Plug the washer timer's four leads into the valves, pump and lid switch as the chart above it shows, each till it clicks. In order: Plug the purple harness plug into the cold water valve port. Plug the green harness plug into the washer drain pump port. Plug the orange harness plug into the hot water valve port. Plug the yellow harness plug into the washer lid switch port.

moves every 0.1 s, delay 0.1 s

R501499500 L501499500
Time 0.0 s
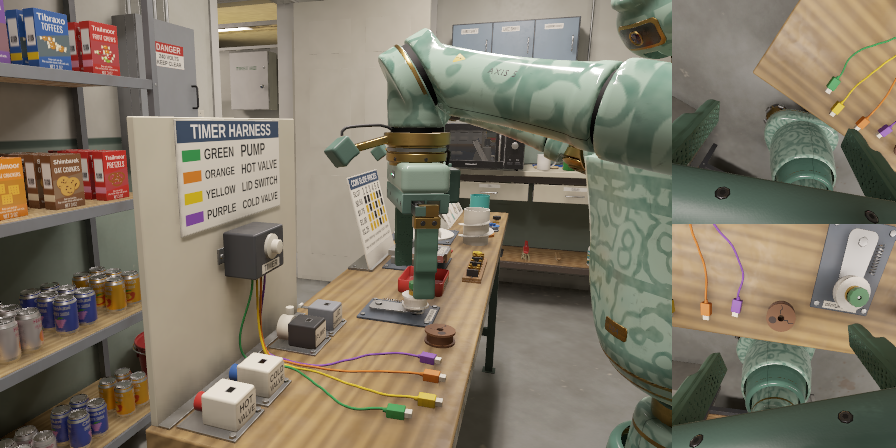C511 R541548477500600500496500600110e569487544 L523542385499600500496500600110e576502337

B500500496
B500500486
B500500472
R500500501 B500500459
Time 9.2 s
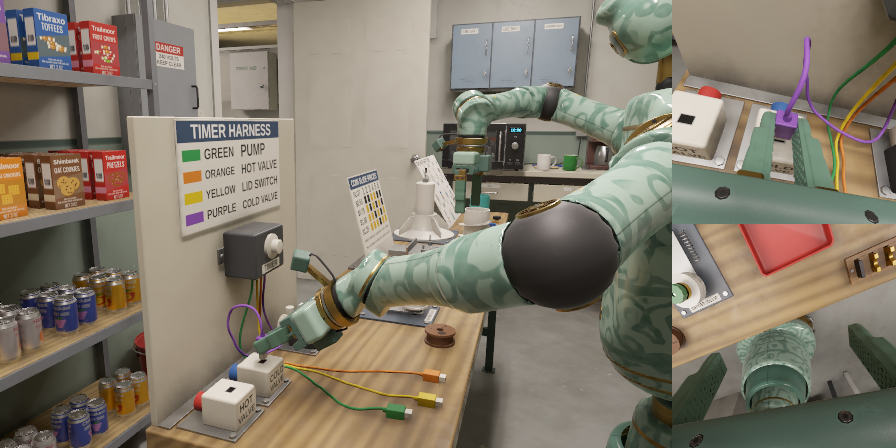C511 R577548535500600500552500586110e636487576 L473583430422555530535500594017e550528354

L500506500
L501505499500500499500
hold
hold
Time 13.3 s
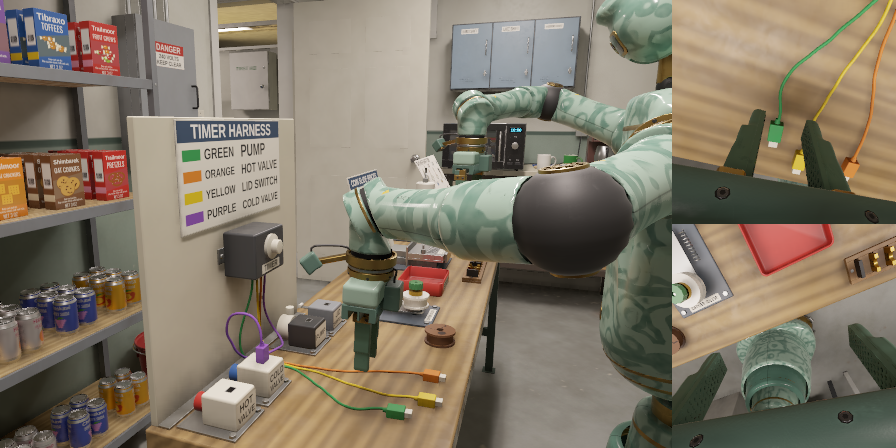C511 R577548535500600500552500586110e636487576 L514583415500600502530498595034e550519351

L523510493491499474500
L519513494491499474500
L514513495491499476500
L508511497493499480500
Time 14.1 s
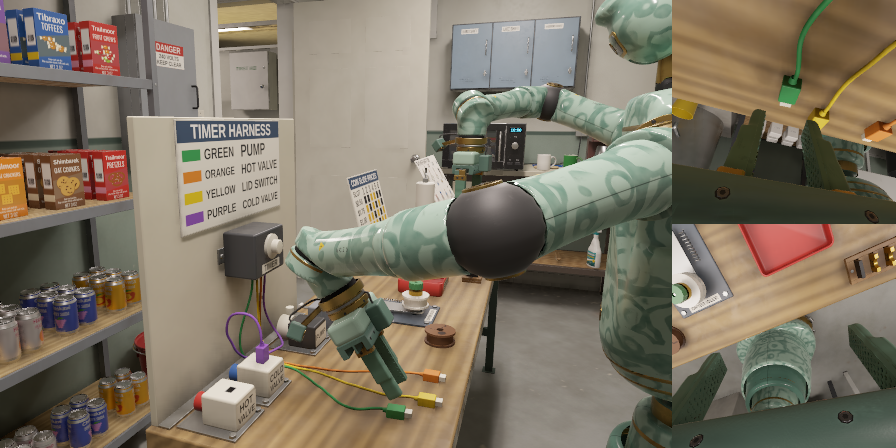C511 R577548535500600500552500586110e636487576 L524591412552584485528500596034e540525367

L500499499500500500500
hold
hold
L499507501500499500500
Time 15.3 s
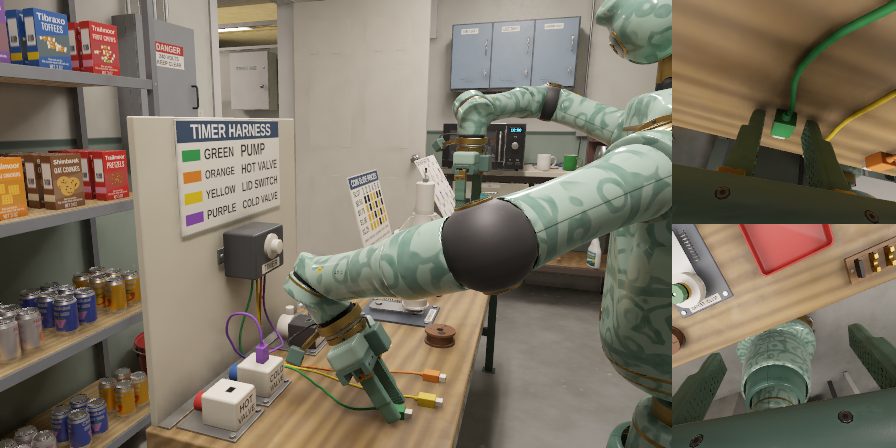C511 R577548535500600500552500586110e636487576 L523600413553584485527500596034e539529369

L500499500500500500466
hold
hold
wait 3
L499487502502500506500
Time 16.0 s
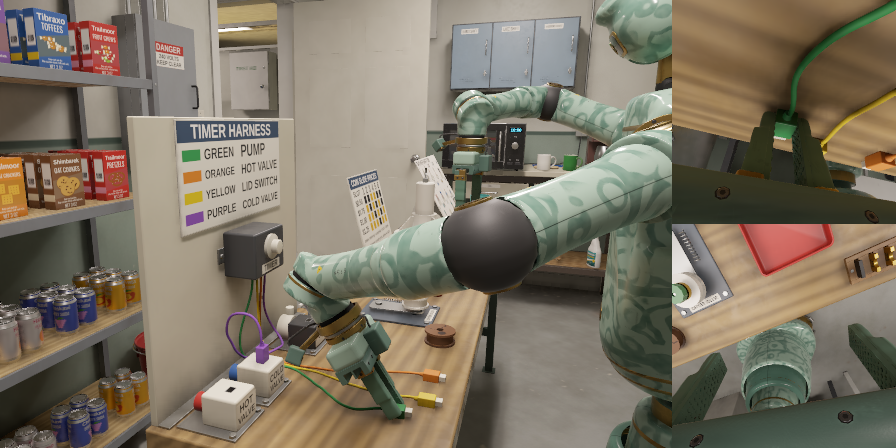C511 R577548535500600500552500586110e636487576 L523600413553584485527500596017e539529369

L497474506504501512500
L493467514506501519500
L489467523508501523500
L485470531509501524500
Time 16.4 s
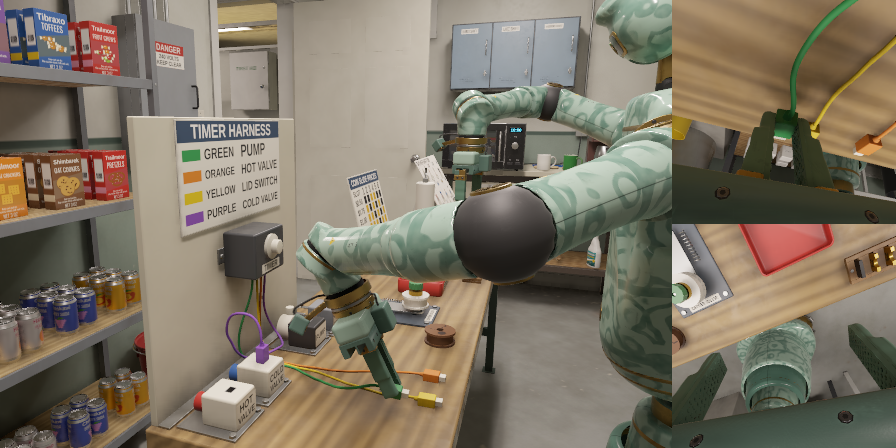C511 R577548535500600500552500586110e636487576 L522592415538592489528500596017e541524364

L482474537509502524500
L479478542508502525500
L477482545508502526500
L475486548509501526500
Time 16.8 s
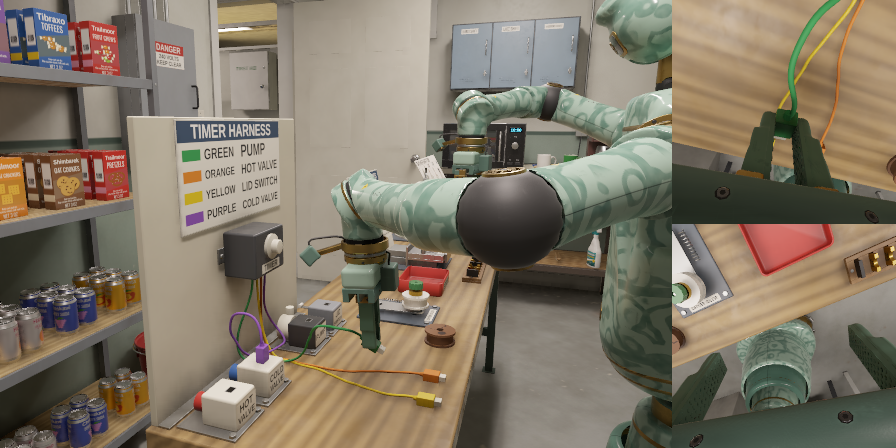C511 R577548535500600500552500586110e636487576 L514580430503600500530499595017e541521364

L474489549509501526500
L474493548509502526500
L474496546509502526500
L475501542509502526500
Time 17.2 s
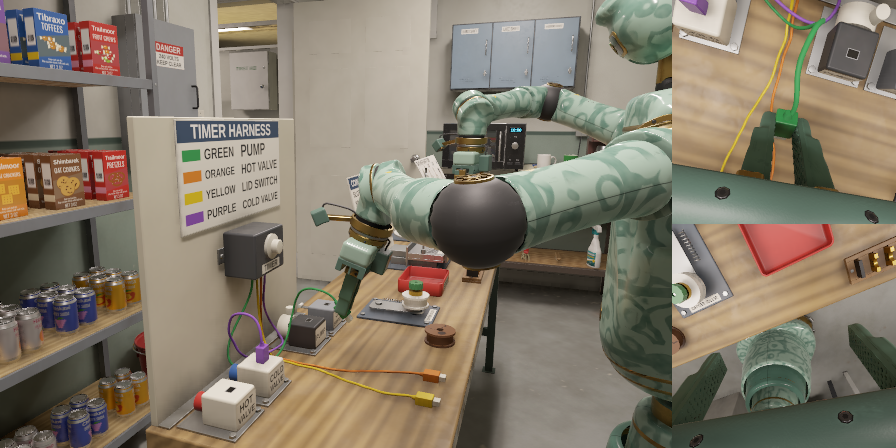C511 R577548535500600500552500586110e636487576 L503575450467594512532499595017e537524373

L476504538508502526500
L479508532508502526500
L482510525508501526500
L488510516507501522500e504518507
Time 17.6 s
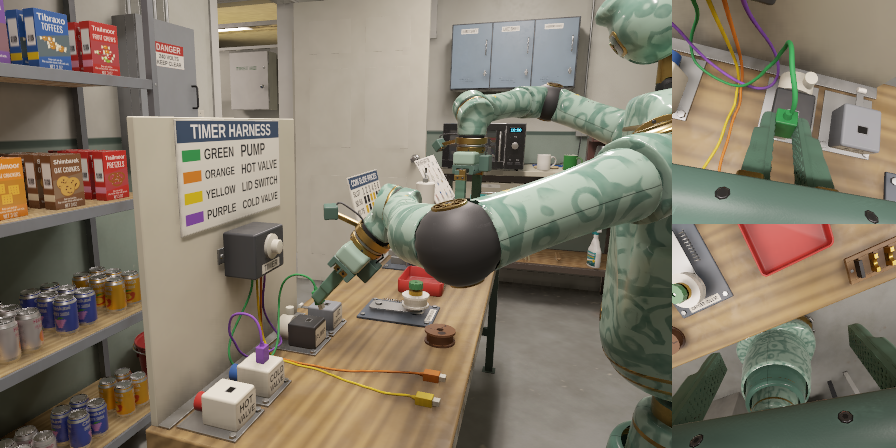C511 R577548535500600500552500586110e636487576 L493577467436573523534501594017e535533382

L493509508505501516500
L496505502503501508500
hold
hold
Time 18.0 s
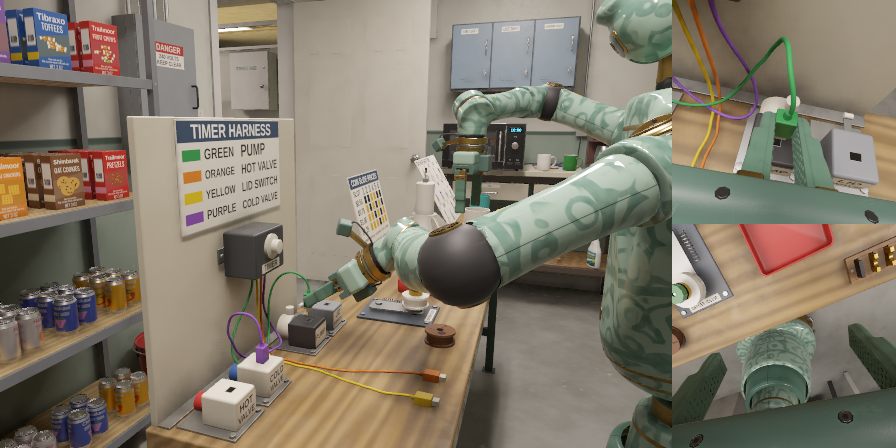C511 R577548535500600500552500586110e636487576 L489580471421554529535501594017e536539384

hold
L501503498499500501500
L501506497
L501507497
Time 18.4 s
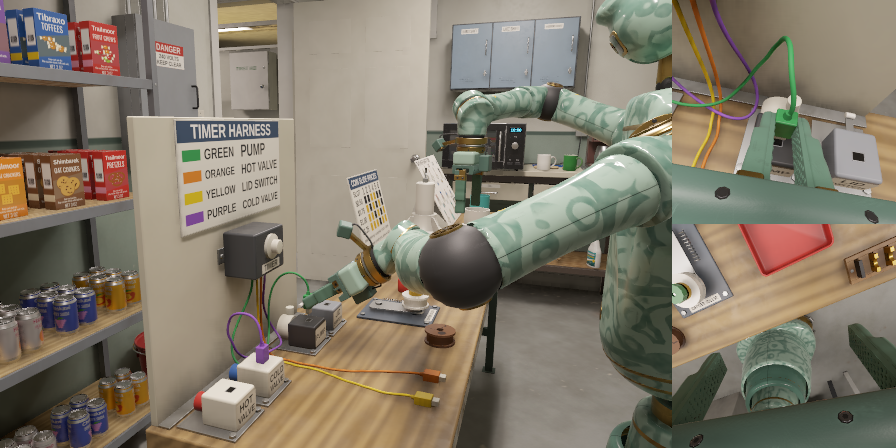C511 R577548535500600500552500586110e636487576 L489581471421554529535502594017e537539384

L501506498
L501505499
L501505499
L500505499
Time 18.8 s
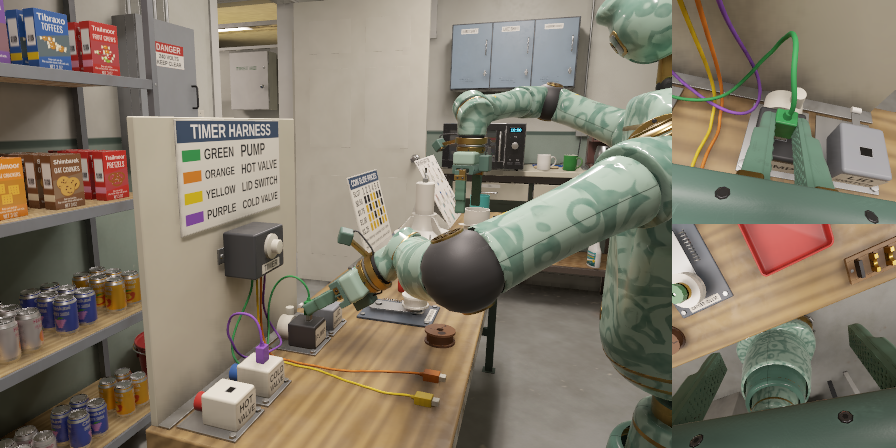C511 R577548535500600500552500586110e636487576 L489583470421554528535502594017e537540383

L500505500
L501505500
hold
hold
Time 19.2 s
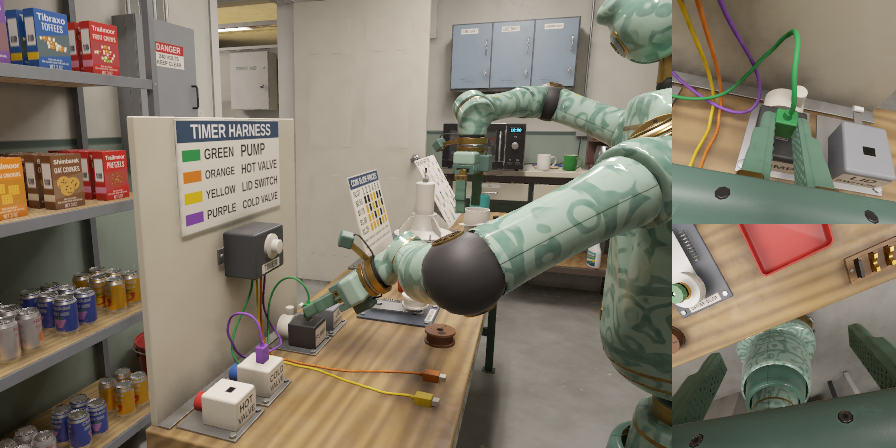C511 R577548535499600500552500586110e636487576 L489584471420553529535502594017e537541384

hold
L501506499
L501509499
L501511499499500498500
L501512499
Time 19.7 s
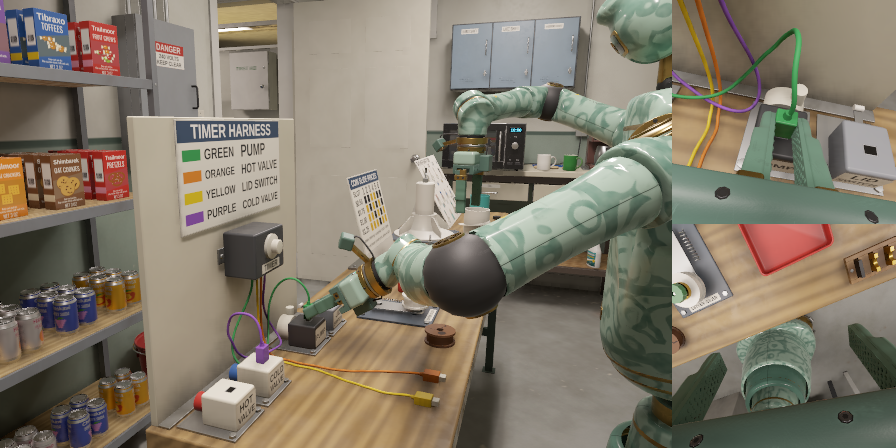C511 R577548535499600500552500586110e636487576 L489585471420552529535502594017e538541384

L501513499
L501510498
hold
hold
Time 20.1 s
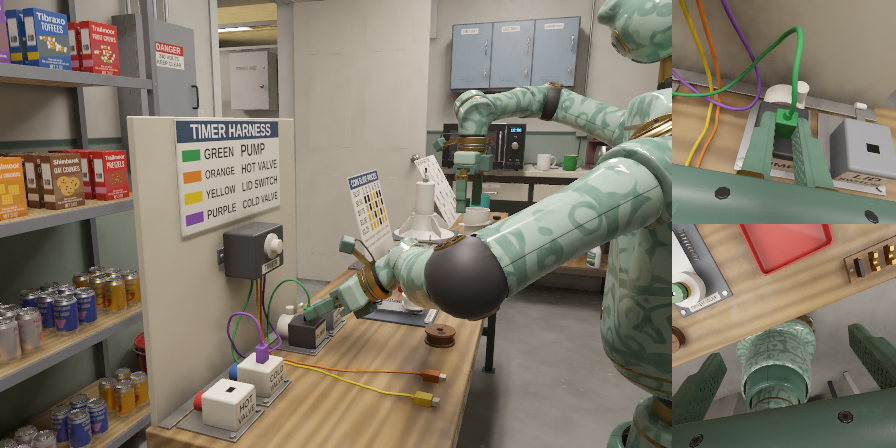C511 R577548535499600500552500586110e636487576 L489586471420552529535502594017e538542384

hold
L501505499
L501500499
L501499499
hold
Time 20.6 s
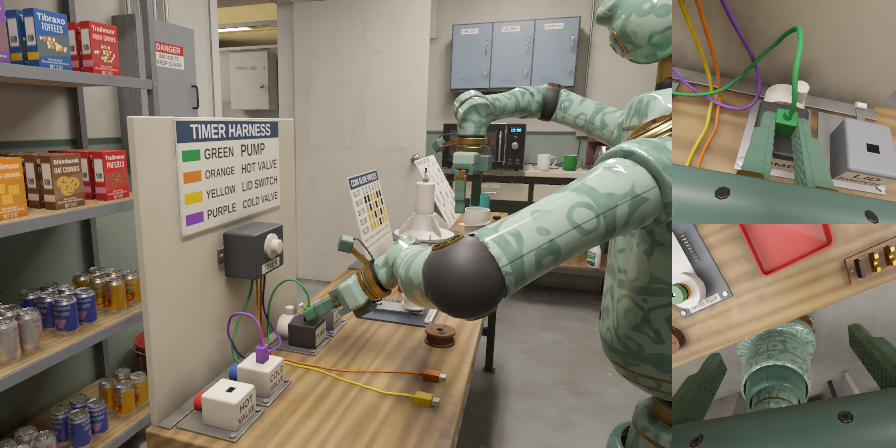C511 R577548535500600500552500586110e636487576 L489586471421554529535502594017e538542384

hold
hold
L501500499499500500517
hold
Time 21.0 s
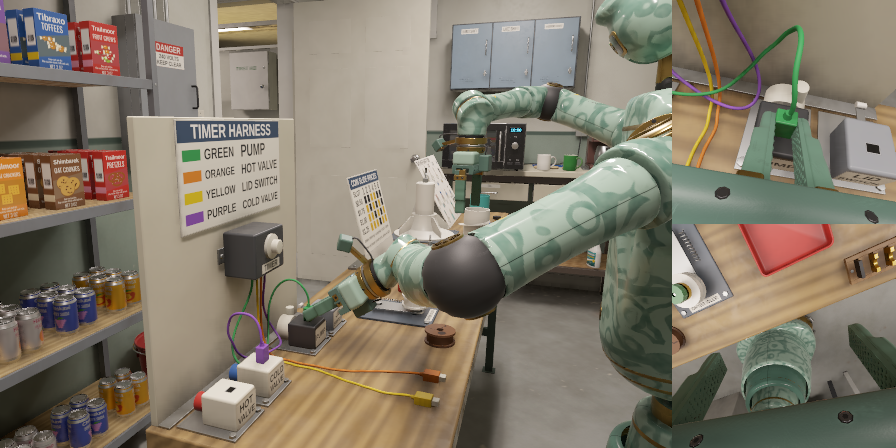C511 R577548535500600500552500586110e636487576 L489586471421554529535502594019e538542384

L501500499500500500500
hold
hold
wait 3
L511496496497500493500
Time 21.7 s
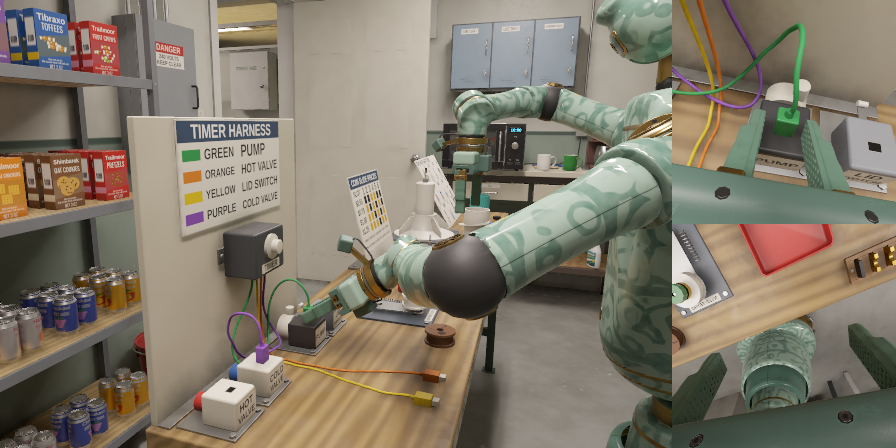C511 R577548535500600500552500586110e636487576 L489586470421554529535502593034e538542383

L522492490495499485500e496485494
L532489485493499480500e495480491
L537490481491499477500
L540492479491500475500
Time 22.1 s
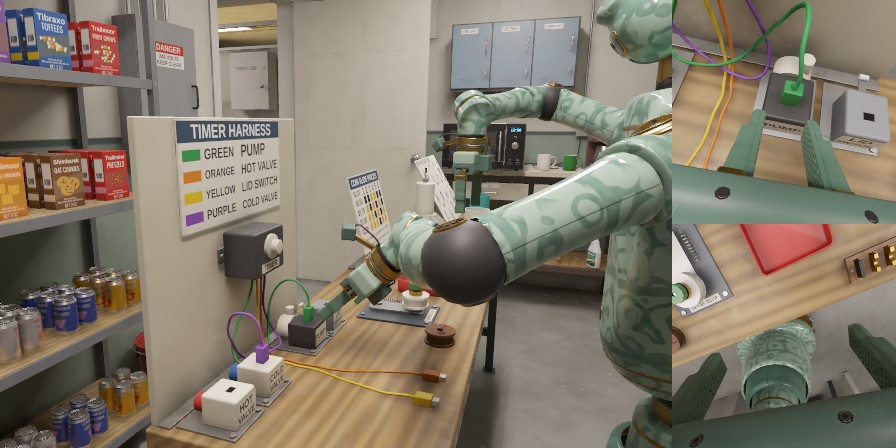C511 R577548535500600500552500586110e636487576 L499583466434572523535502594034e537537381

L541494477491500474500
L541497476490499474500
L540499475490499474500
L538501475490499474500
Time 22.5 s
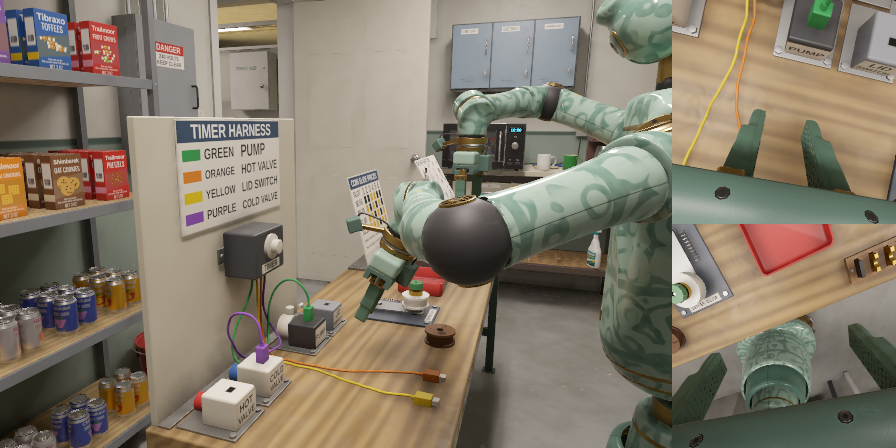C511 R577548535500600500552500586110e636487576 L516582456464593512536501593034e536530377

L536503475490499475500
L534505476490499475500
L531507478491500474500
L527509481491500474500
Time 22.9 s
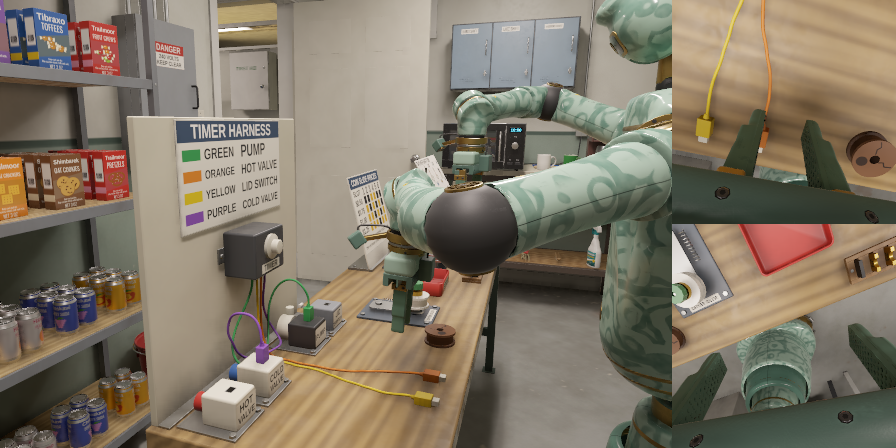C511 R577548535500600500552500586110e636487576 L530583446499600499535501594034e536526374

L523510483490499474500
L519512486490499475500
L514513489491499476500
L509512493493499480500
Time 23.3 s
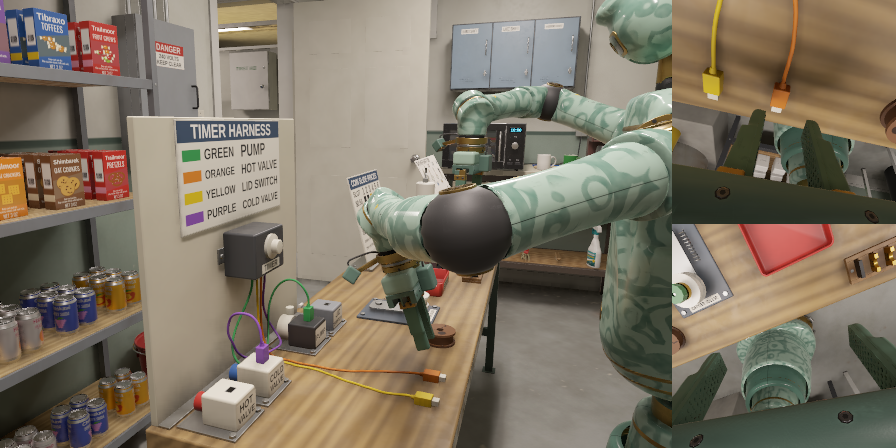C511 R577548535500600500552500586110e636487576 L539588440535593487535500594034e536527376

L504508497495500485500
L502505499497500492500
hold
hold
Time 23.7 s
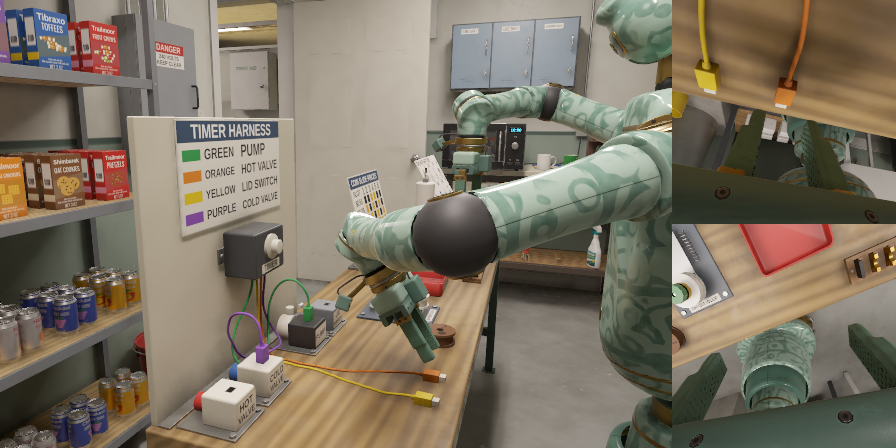C511 R577548535500600500552500586110e636487576 L541591439552584481534500594034e534529381

hold
L500506498500501501500
L501513497
L501517497499501500500
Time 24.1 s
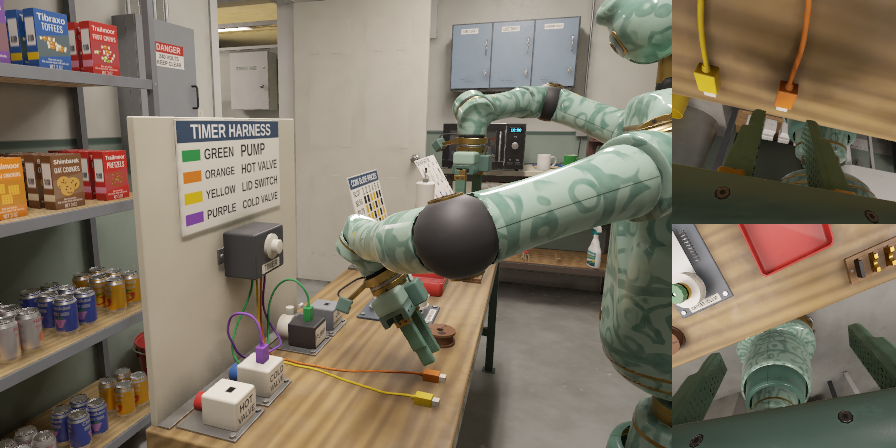C511 R577548535500600500552500586110e636487576 L541593438551584481535500594034e534530381

L501517499
L500513500
L500508500
hold
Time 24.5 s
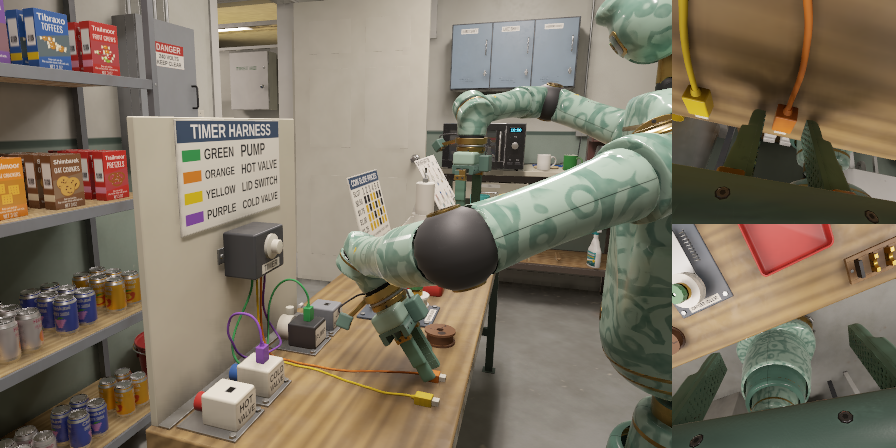C511 R577548535500600500552500586110e636487576 L541599438551584480536501593034e535533383

hold
hold
L500500499501500501466
hold
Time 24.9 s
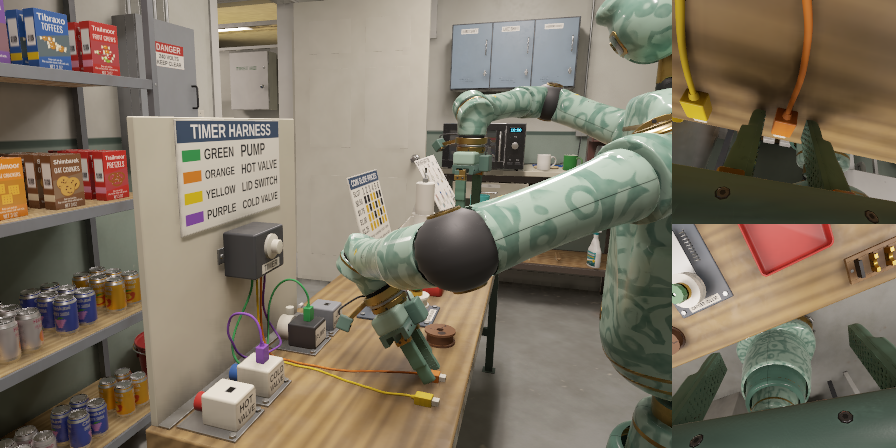C511 R577548535500600500552500586110e636487576 L541600438551584480536501593033e535534383

L501499500500500500500
L501499500
hold
hold
hold
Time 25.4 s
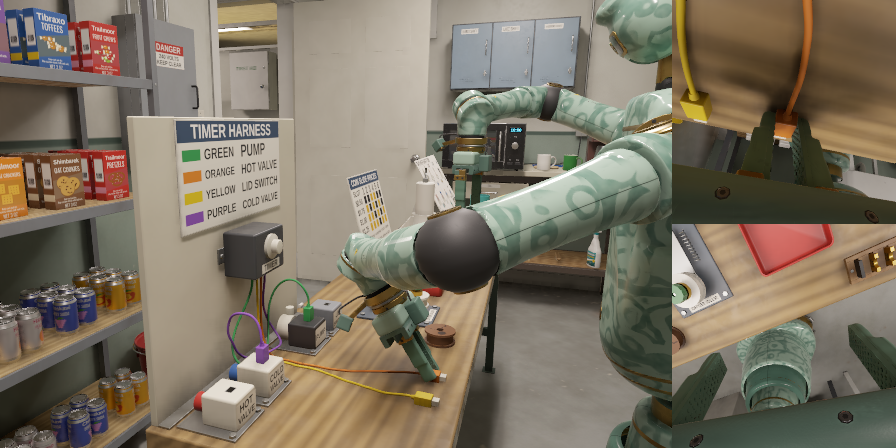C511 R577548535500600500552500586110e636487576 L541600438550584480536500593017e535534382

L497487498502500505500
L492474496504500512500
L482467492507500518500
L473467488509500522500
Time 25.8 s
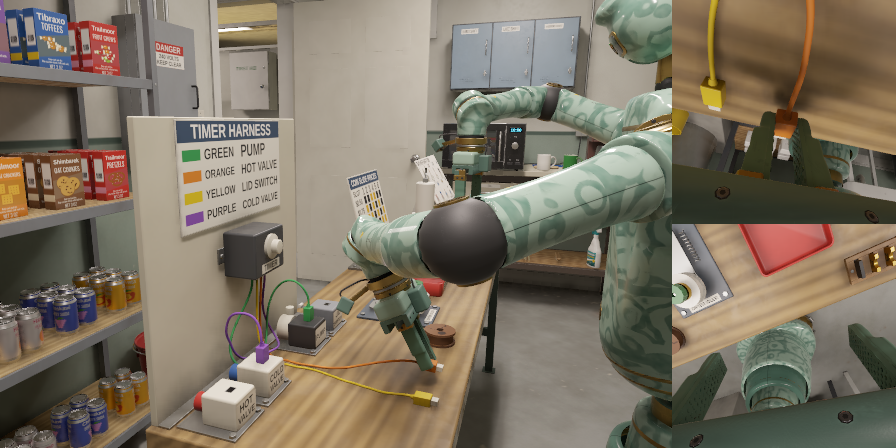C511 R577548535500600500552500586110e636487576 L538593437540590484536501593017e536530378

L463470483509501524500
L456473479509501524500
L450477476509500524500
L445482475509500525500
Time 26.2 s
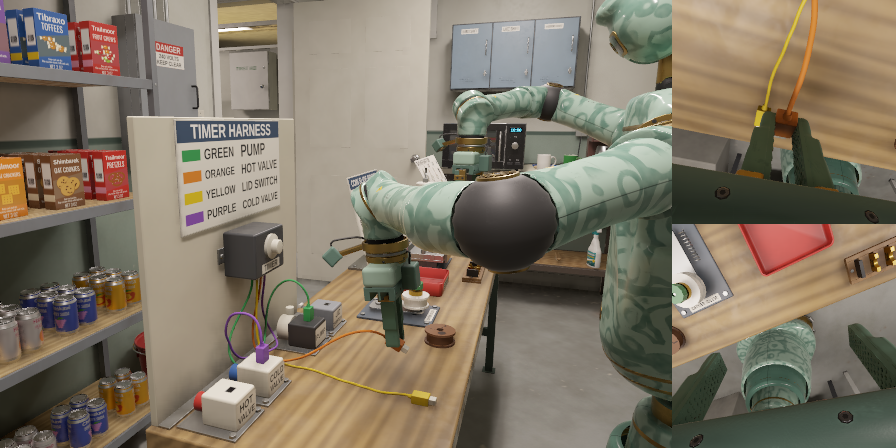C511 R577548535500600500552500586110e636487576 L522581429507600497536500593017e541522364

L441486474509500526500
L440489473510500526500
L440493474510500525500
L441496475510501525500
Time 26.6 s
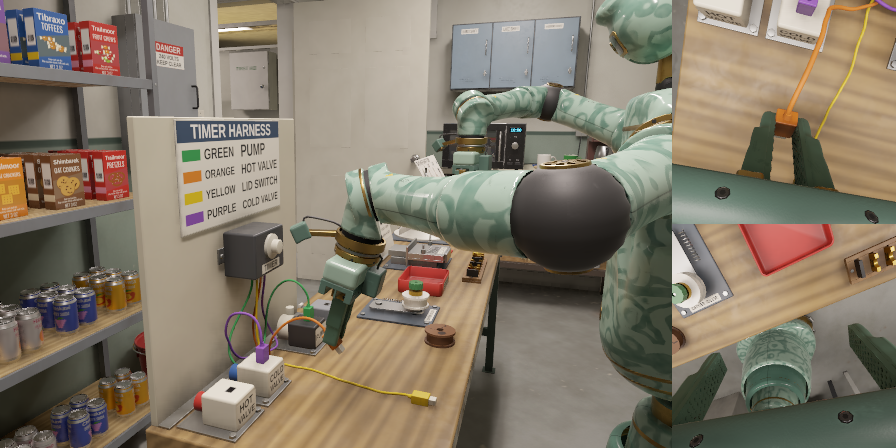C511 R577548535500600500552500586110e636487576 L497575418471595510535501594017e550519352

L445500478509500526500
L450503481509500527500
L457507485510500527500
L465510489510500525500
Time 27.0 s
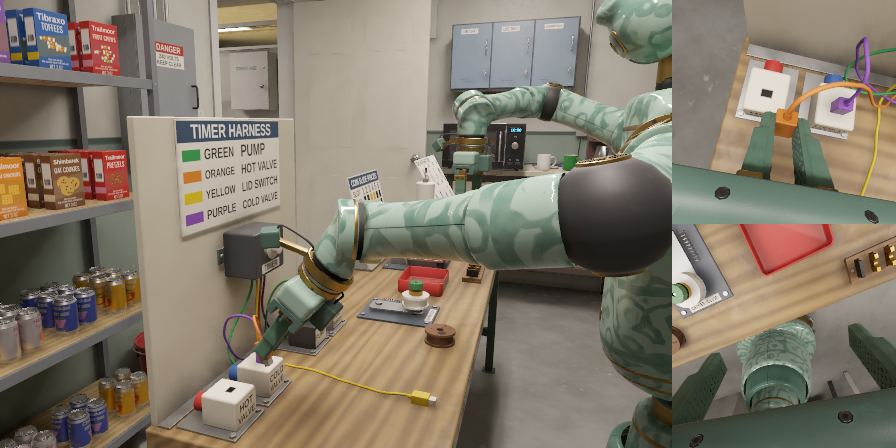C511 R577548535500600500552500586110e636487576 L475576409439576521535502594017e556517346

L478511495508501520500
L489509500506501515500
L496506501
L500503501
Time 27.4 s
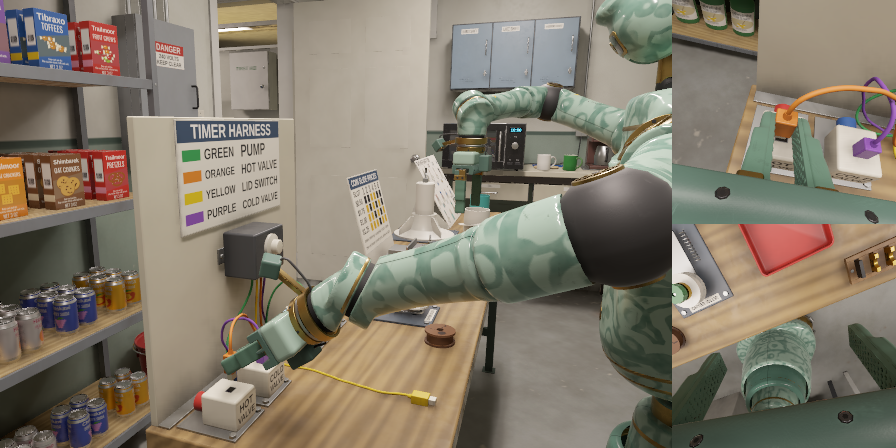C511 R577548535500600500552500586110e636487576 L466579407422555529535502594017e557519345

hold
L501501500500500500500
hold
hold
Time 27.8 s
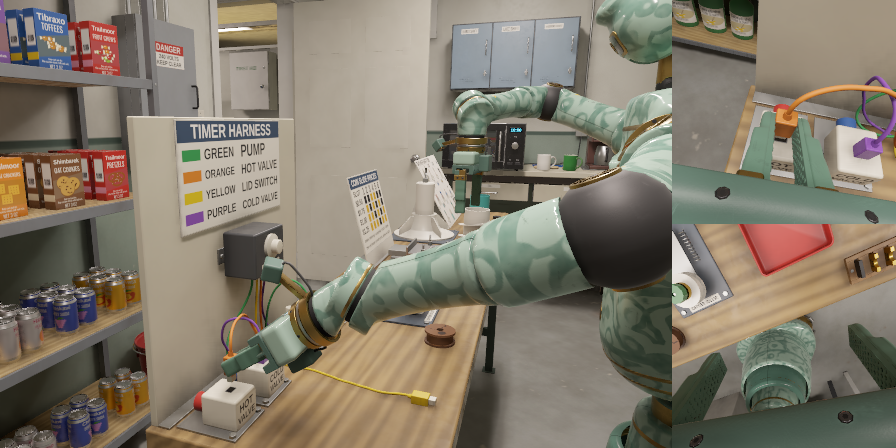C511 R577548535500600500552500586110e636487576 L466580407421555529535501594017e557520345

L500503501
L499505502501500501500
L498506502
L499506502
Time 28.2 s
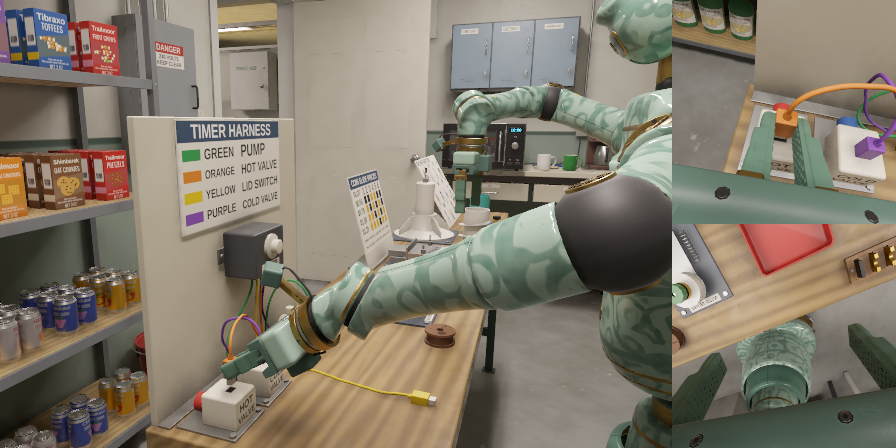C511 R577548535500600500552500586110e636487576 L465581408421554529535501594017e556521346

L500506501
L501505500
L501505500
L500505500
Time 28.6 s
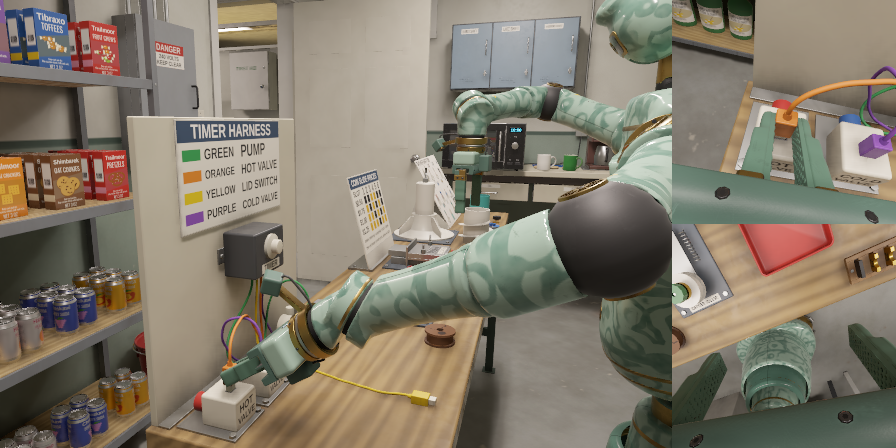C511 R577548535500600500552500586110e636487576 L465584408421554529535501594017e556522347

L501504500
hold
hold
L501506499
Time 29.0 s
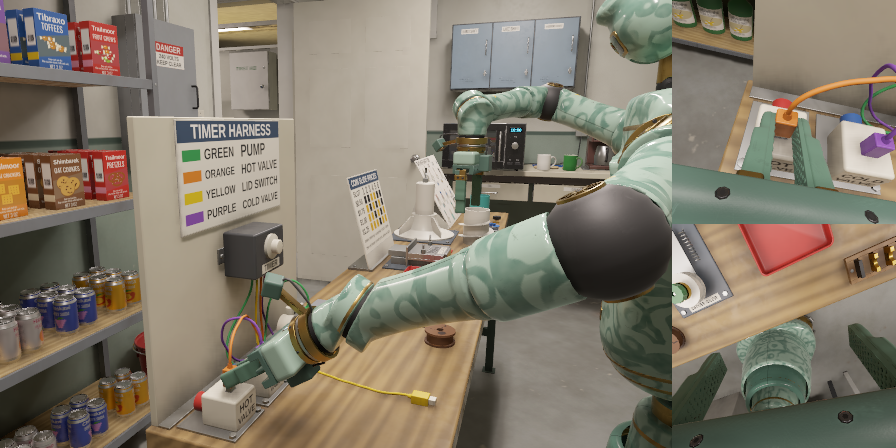C511 R577548535500600500552500586110e636487576 L465585408421553529535501594017e556523347

L501508499
L501510499
L501511500499500498500
L500512500
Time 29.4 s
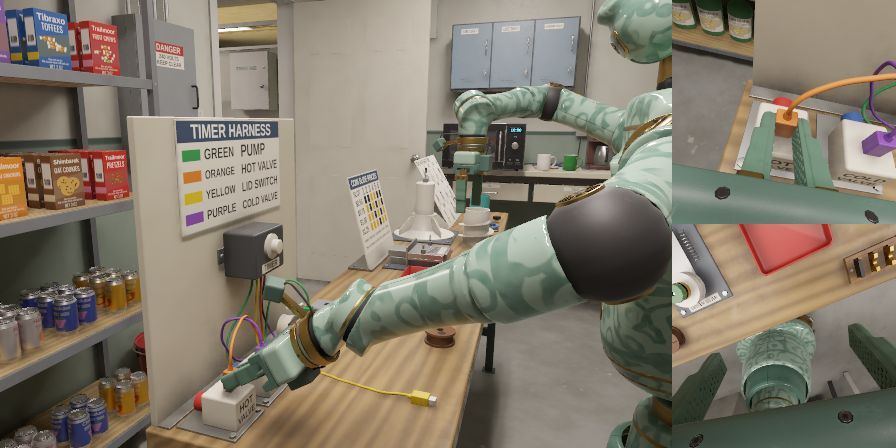C511 R577548535499600500552501586110e636487576 L465586408420552530535501594017e555524347

hold
L501509499
hold
hold
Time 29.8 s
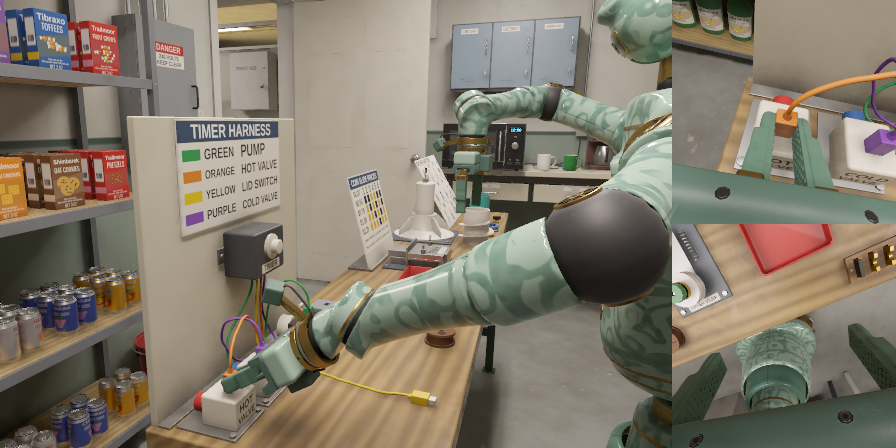C511 R577548535499600500552501586110e636487576 L465586408420553530535501594017e555524347

L501503499
L501499499
L501498500
hold
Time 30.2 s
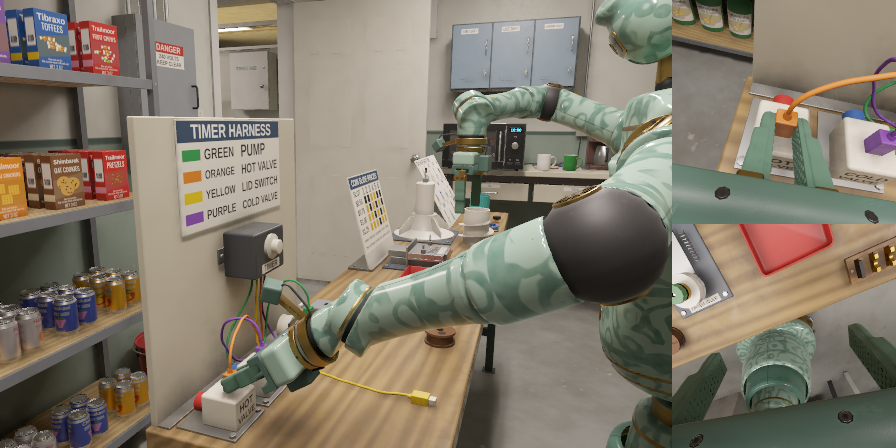C511 R577548535500600500552500586110e636487576 L465586408421554529535501593017e555524347

hold
hold
L501499499500500500517
hold
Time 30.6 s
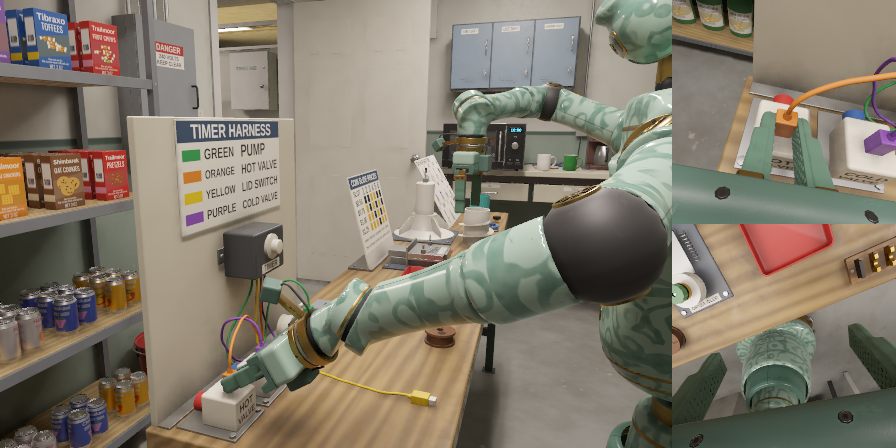C511 R577548535500600500552500586110e636487576 L465586408421554529535501594019e555524347

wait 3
L500500500
hold
hold
L511496497497500494500
L524492494494499486500
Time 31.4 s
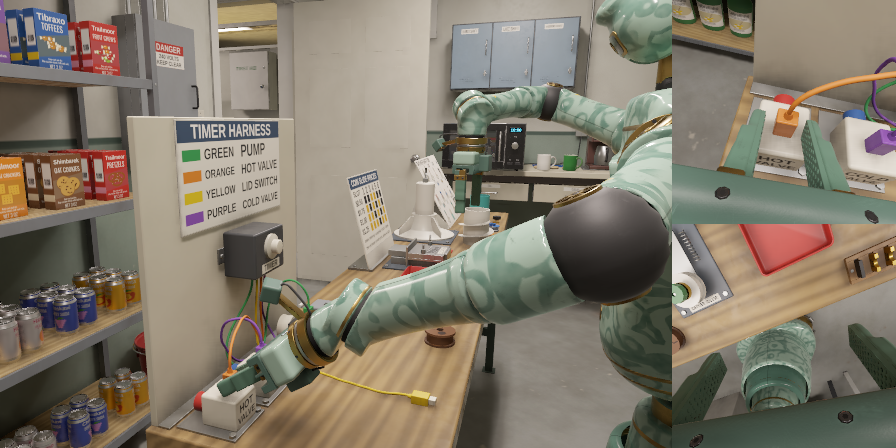C511 R577548535500600500552500586110e636487576 L465586408421554529535501594034e555524347

L537489495492499480500
L545491498491500476500
L550493503491501475500
L552495506491501474500
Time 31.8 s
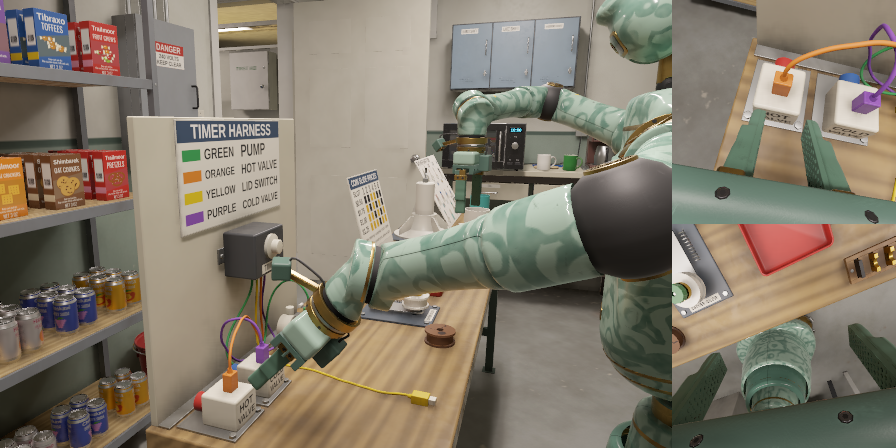C511 R577548535500600500552500586110e636487576 L479583406437575522535502594034e559517344

L554497509490500474500
L554499512490500474500
L552501513490500475500
L550503514490500475500e481507518
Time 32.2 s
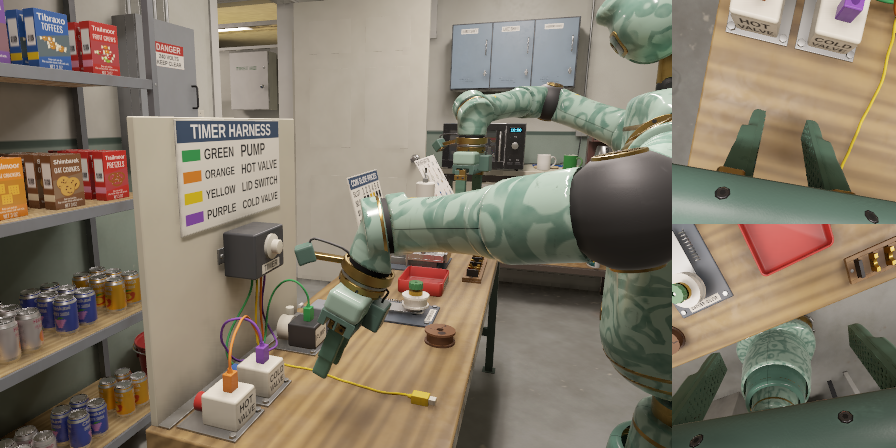C511 R577548535500600500552500586110e636487576 L501582410468594511536501593034e557516345

L548506515490500474500
L545507515490500474500
L541509513490500474500
L535510512490500475500
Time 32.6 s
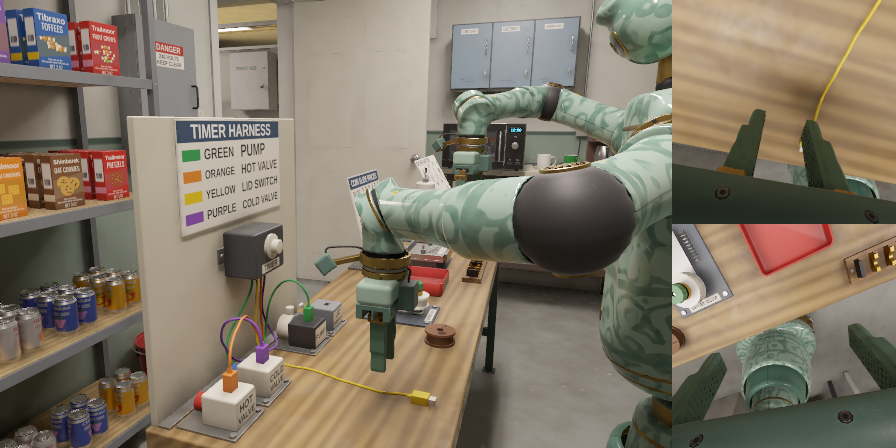C511 R577548535500600500552500586110e636487576 L520584416504600498536501593034e549520352

L528512510490500475500
L521513508491500476500
L513511505493500480500
L506508502494500485500
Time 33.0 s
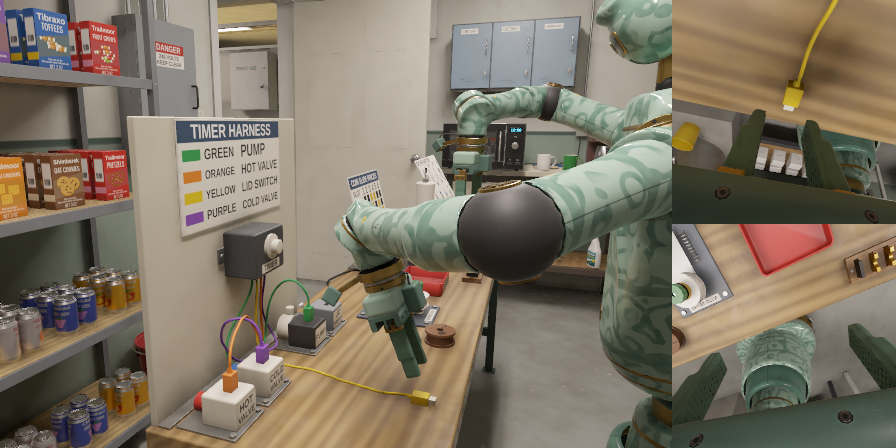C511 R577548535500600500552500586110e636487576 L532589421538591484537500593034e541525364

L502504501
L501502500499500498500
hold
hold
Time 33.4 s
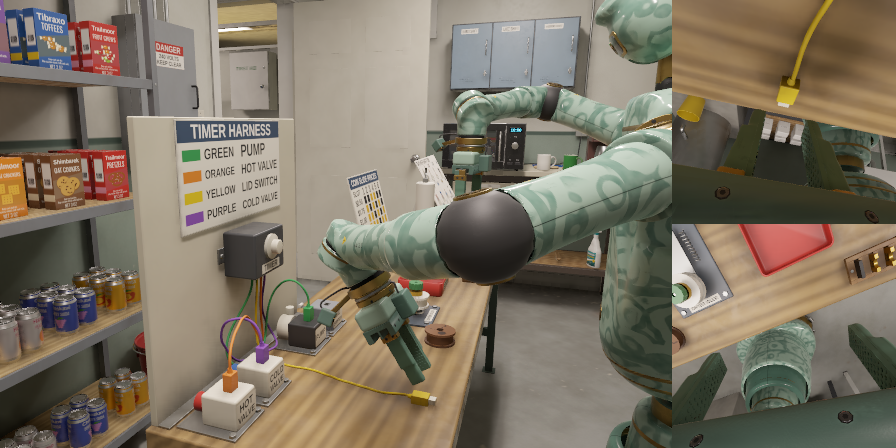C511 R577548535500600500552500586110e636487576 L534591421550584480537500593034e539527370

L500506500
L499514500500501500500
L500518500
L500518499
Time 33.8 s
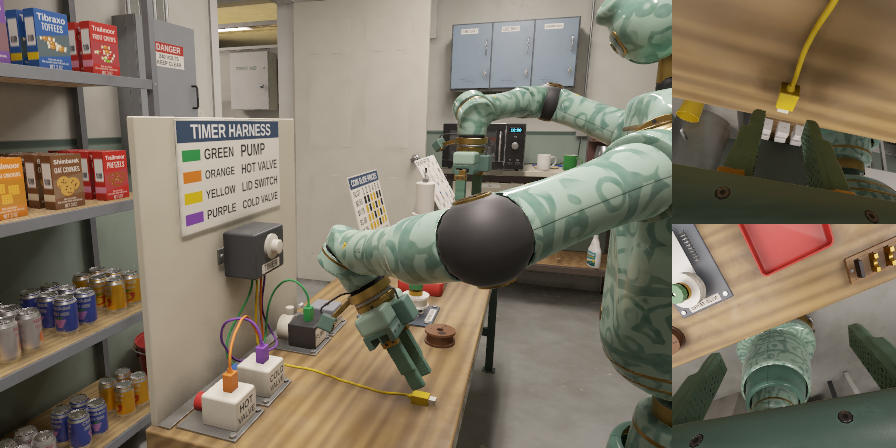C511 R577548535500600500552500586110e636487576 L534594421551584479537500593034e539529371

L500513499
L500507500
L500503500
L501501500
